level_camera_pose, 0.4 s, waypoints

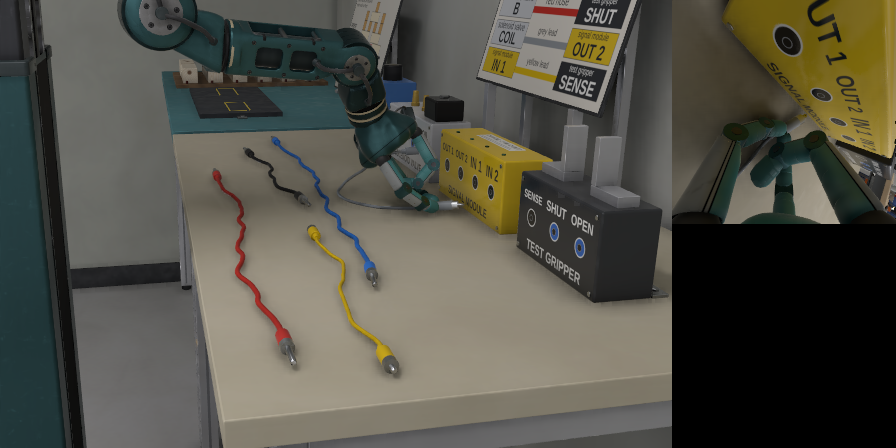R 146 309 1141, 64 75 -19, 29 -46 -84, 11, tips 0 -6 148, -19 -11 99, -12 7 151. Base. Camera 1145, 0 29 96, 100 -1 0
R537577535564575481529454416011t500500500i500500500m500500500 B500500500

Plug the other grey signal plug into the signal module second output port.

R535575535564575483531454417000t500511493m508496497
